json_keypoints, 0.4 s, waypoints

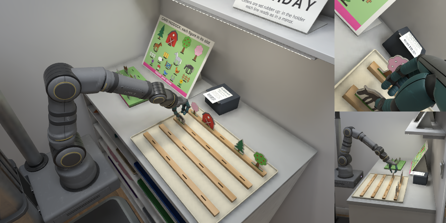R 517 -47 67, 9 0 -100, 100 -1 9, 15, tips 13 26 105, 18 54 106, 3 53 105. Base. Camera 37 -617 769, 43 59 -68, 80 -59 -1
{"arm": {"points": [506.7, -46.0, 186.2, 499.9, -46.4, 65.2, 534.8, -46.7, 68.3], "thumb": [12.7, 25.8, 104.6], "index": [17.9, 53.6, 105.5], "middle": [3.1, 53.5, 105.0]}, "base": [0.0, 0.0, 0.000]}

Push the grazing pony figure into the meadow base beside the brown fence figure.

{"arm": {"points": [506.9, -45.7, 164.5, 499.9, -46.2, 43.4, 535.2, -46.5, 46.5], "thumb": [12.6, 25.5, 104.2], "index": [17.9, 53.4, 105.5], "middle": [3.0, 53.5, 105.0]}, "base": [0.2, -0.1, 0.000]}
